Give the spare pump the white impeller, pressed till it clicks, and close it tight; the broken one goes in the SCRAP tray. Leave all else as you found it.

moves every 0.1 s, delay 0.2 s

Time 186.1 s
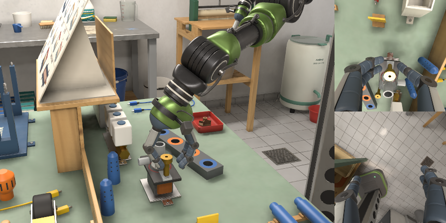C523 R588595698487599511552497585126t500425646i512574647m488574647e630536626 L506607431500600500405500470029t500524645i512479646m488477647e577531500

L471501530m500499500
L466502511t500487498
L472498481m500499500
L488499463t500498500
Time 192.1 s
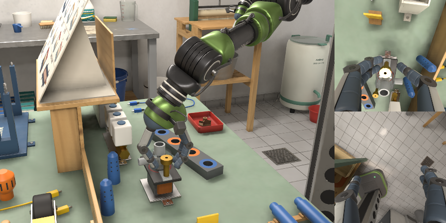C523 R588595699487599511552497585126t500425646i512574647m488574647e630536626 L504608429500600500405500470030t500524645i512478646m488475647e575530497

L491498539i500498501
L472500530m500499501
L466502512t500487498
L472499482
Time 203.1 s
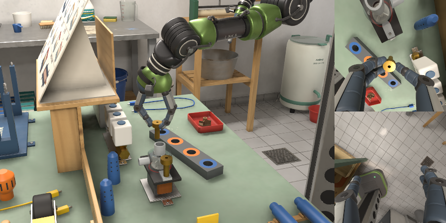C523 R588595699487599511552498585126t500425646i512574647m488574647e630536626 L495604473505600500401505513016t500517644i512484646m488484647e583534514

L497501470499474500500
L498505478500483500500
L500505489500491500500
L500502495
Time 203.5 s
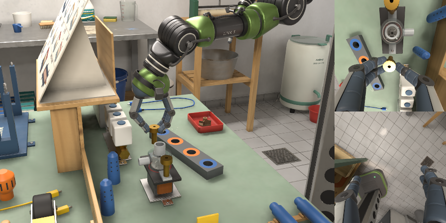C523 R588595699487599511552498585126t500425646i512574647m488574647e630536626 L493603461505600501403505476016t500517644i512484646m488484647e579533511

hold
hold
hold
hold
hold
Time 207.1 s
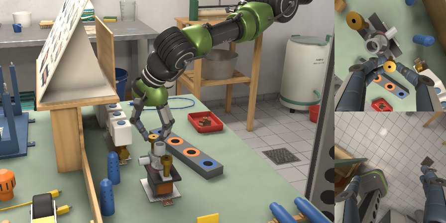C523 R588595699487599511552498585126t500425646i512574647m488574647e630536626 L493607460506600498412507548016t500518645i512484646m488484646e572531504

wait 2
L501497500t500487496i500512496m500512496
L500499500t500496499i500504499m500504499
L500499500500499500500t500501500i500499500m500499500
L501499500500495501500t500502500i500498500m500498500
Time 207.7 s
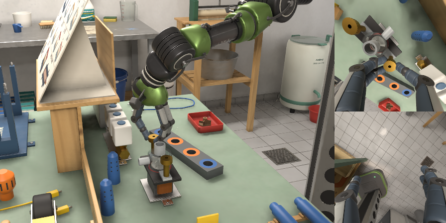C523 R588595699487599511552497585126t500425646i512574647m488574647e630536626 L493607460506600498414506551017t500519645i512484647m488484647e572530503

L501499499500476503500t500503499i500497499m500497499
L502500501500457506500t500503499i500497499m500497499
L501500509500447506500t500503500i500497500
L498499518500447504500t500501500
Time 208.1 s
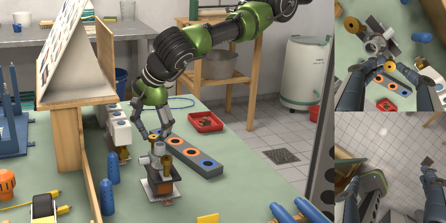C523 R588595699487599511552497585126t500425646i512574647m488574647e630536626 L493607459505600499407505537023t500521645i512482646m488481647e575532506

L493498518499455502500i500497500m500498500
L483498503499471501500
L481499484
L495500468
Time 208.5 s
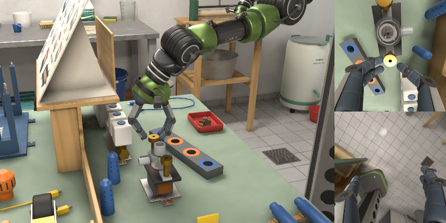C523 R588595699487599511552498585126t500425646i512574647m488574647e630536626 L492607464501600500403501477028t500523645i512478647m488479646e580534512

L514500465i500509498
L531499478i500517497
L536499496i500513498m500509499
L527500522i500503500m500508498
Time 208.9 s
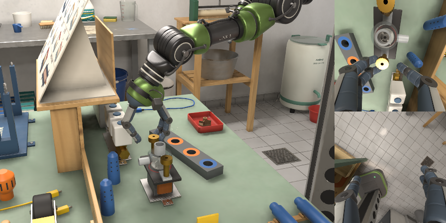C523 R588596699487599511552498585126t500425646i512574647m488574647e630536626 L491607456501600500405501470035t500523645i512473647m488469648e578533509

L509500537t500500501i500499501m500502500
L485500537t500499501i500497501
L471502530t500491499
L468501503t500486497
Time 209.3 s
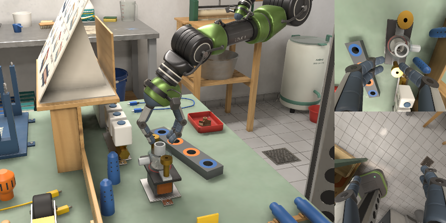C523 R587595698487599511552497585126t500425646i512574647m488574647e630536626 L498606460499600499405499470039t500535647i512479646m488478646e585535515

L474498477t500495499
L495499462t500499500
L515499460500500501500t500502501
L531500476t500502500i500515497
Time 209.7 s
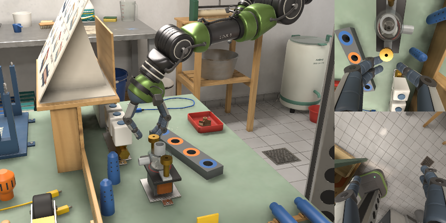C523 R588596700487599511552498585126t500425646i512574647m488574647e630536626 L488607464501600500404501471030t500522645i512472647m488477647e578533512

L536499495i500512498
L527500523i500503500m500507499
L509499538i500499500m500502499
L485499537
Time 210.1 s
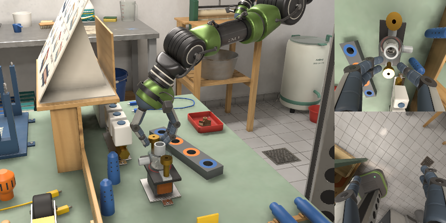C523 R588595698487599511552497585126t500425646i512574647m488574647e630536626 L498607455500600500405500470029t500524645i512479646m488476647e584534513

L471501529t500490498
L467500502t500486498m500499500
L473498477t500495499
L495500462t500499500
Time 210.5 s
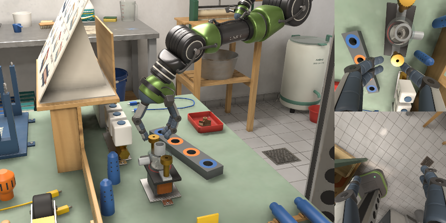C523 R588595699487599511552497585126t500425646i512574647m488574647e630536626 L492607466500600499404500470031t500526645i512477646m488478646e581534513

L516500460t500501501i500506500
L531500475i500515498
L536499496t500501500i500512498m500507499
L527500523i500503499m500507499
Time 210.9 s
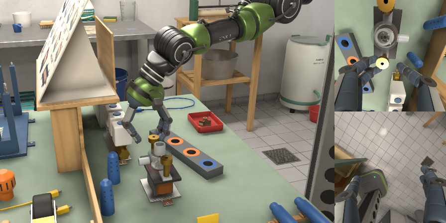C523 R588596699487599511552498585126t500425646i512574647m488574647e630536626 L491607456500600500405501470035t500523646i512473647m488469648e578533509

L509499538i500499500m500502500
L485499537
L471501529t500490498
L467500502t500486498
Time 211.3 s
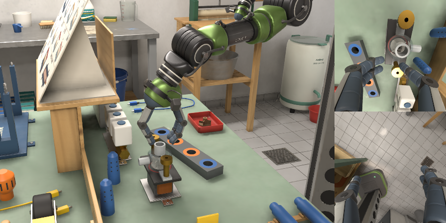C523 R587595698487599511552497585126t500425646i512574647m488574647e630536626 L498607460499600499405499470041t500536647i512478646m488477646e585535515

L473498477t500495499
L495499462t500499500
L516499460t500501500
L531500475t500502500i500515498
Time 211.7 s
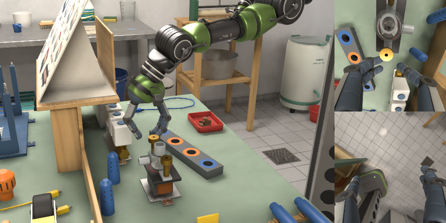C523 R588596700487599511552498585126t500425646i512574647m488574647e630536626 L488607463501600500405501470033t500522645i512467648m488477647e576533510

L535499496i500512498
L527500523i500503500m500507499
L509499538m500502499
L485499537i500498501m500501500
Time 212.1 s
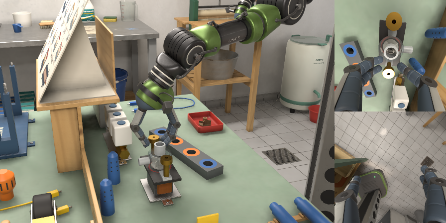C523 R588595699487599511552497585126t500425646i512574647m488574647e630536626 L496607455500600500405500470030t500524645i512478646m488475647e581534511

L474501533t500490499
L479500518t500486498i500499500
Lt500495499
Lt500499500
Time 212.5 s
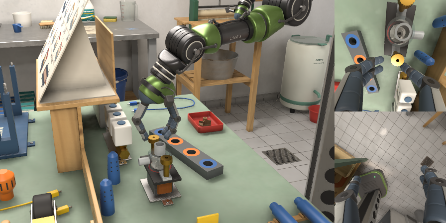C523 R587595699487599511552497585126t500425646i512574647m488574647e630536626 L493607467500600499404500470031t500526646i512478647m488477647e582534515

L501500499
hold
Lt500501500
hold
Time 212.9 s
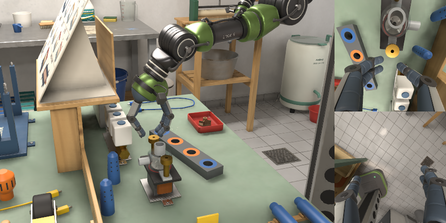C523 R588595699487599511552498585126t500425646i512574647m488574647e630536626 L491607467500600500404500471029t500523645i512477647m488477647e582534514

L500500501
hold
hold
hold
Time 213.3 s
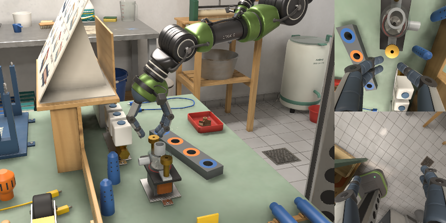C523 R588595699487599511552498585126t500425646i512574647m488574647e630536626 L491608468500600500404500471030t500524645i512477647m488477647e582534514

L491499486
L484499472
L493499461
L511499460
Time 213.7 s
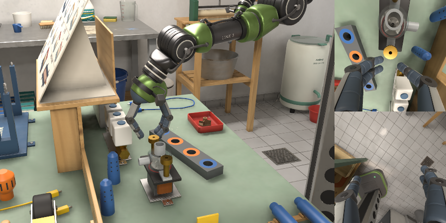C523 R588595699487599511552498585126t500425646i512574647m488574647e630536626 L489608464500600500404500471032t500524645i512473647m488477647e578533512

L528499473i500516498
L537498490i500515497
L530500517i500505499m500509498
L514500535i500499500m500503499
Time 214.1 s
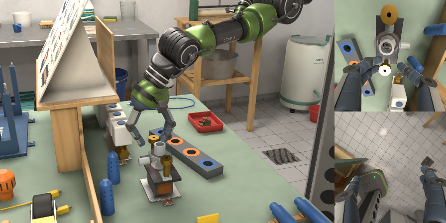C523 R588596699487599511552498585126t500425646i512574647m488574647e630536626 L495607455500600500405500470031t500524645i512478647m488475647e580534510

L489499537
L473501532t500492498
L468501508t500486498m500499500
L470499482t500494499
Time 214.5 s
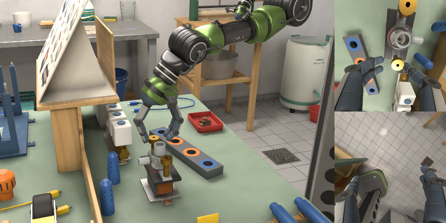C523 R587595698487599511552497585126t500425646i512574647m488574647e630536626 L495608465500600500405500470034t500528646i512477646m488478646e584535515

L490499464t500499500
L511499459
L529499471i500515498
L537499490i500515497m500505499
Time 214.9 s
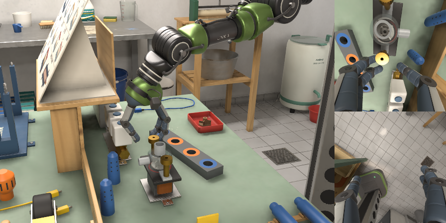C523 R588596700487599511552498585126t500425646i512574647m488574647e630536626 L489608459501600501405501470037t500523645i512466648m488472647e576533509

L529500518i500505499m500509498
L514500536i500500501m500503500
L489499538i500498500
L473501533i500498500
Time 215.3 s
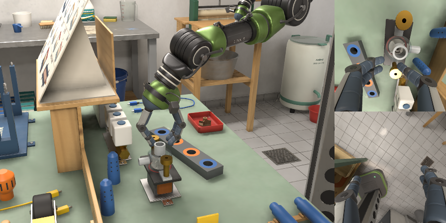C523 R587595698487599511552497585126t500425646i512574647m488574647e630536626 L499607458499600499405499470036t500531647i512479646m488477646e585535514

L468500508t500486498i500499500
L470498481t500494499
L490499463t500499500
L511500459
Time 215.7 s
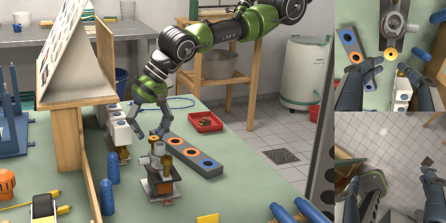C523 R588596699487599511552498585126t500425646i512574647m488574647e630536626 L490608465500600499404500471029t500523645i512477646m488477647e581534514

L529499471i500515498
L537499490t500501500i500515497
L529500518i500505499m500509498
L514500536i500500499m500503499
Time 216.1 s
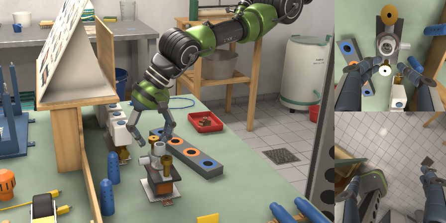C523 R588595699487599511552498585126t500425646i512574647m488574647e630536626 L495608455500600500405500470030t500523645i512477647m488475647e580534510

L489499537i500498501
L473501532m500499500
L468501508t500486498
L471498481t500494499
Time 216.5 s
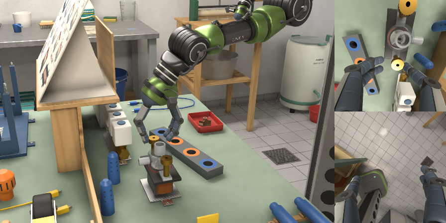C523 R587595698487599511552497585126t500425646i512574647m488574647e630536626 L495608465500600500405500470034t500528646i512477647m488478646e584535515

L491499464t500499500
L511499459
L528499471i500514497
L537499489i500515497m500502500
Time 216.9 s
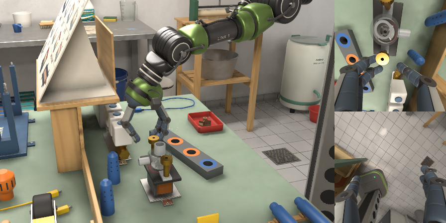C523 R588596700487599511552498585126t500425646i512574647m488574647e630536626 L489608459500600501405501470036t500523645i512466649m488475647e576533509

L530500516i500506499m500508499
L514500535i500501500
L489499537i500498501m500501500
L472501533
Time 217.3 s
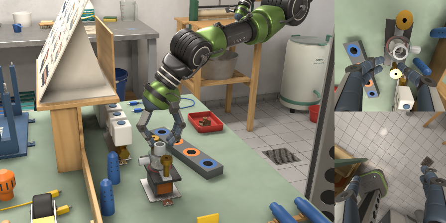C523 R587595698487599511552497585126t500425646i512574647m488574647e630536626 L499608458499600499405499470035t500531647i512479646m488477647e585535514

L467501510t500486497
L470498483t500494499i500499500
L490499465t500499500
L511499459
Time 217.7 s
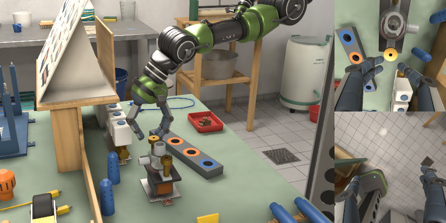C523 R588596699487599511552498585126t500425646i512574647m488574647e630536626 L489608465500600500404500470030t500523645i512474648m488477647e578533512

L526499472i500514497
L532499490i500517497
L516498505i500508498m500506498
L497499514i500501500m500503499
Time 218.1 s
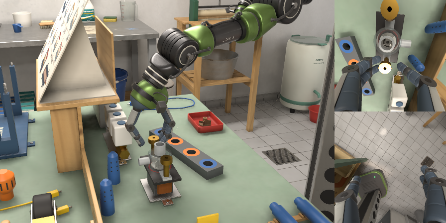C523 R588596700487599511552498585126t500425646i512574647m488574647e630536626 L493608456500600500405500470033t500524646i512475647m488472648e577533510

L488498512i500498501
hold
hold
hold
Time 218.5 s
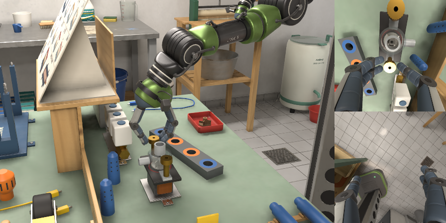C523 R588595698487599511552497585126t500425646i512574647m488574647e630536626 L493608459500600500404500470029t500524646i512478646m488477646e580534512

hold
hold
hold
hold
